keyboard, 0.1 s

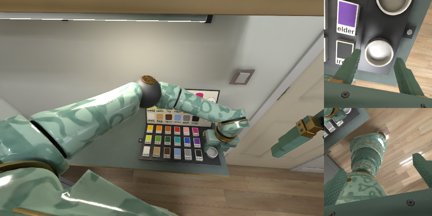R 274 219 77, 0 100 0, 91 0 -41, 110. L 227 515 242, 0 100 0, 100 0 -7, 56. Base. Head 24 46. Camera 566, 0 72 69, 100 0 0

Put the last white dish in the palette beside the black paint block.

L> a3 r15 s6 z24
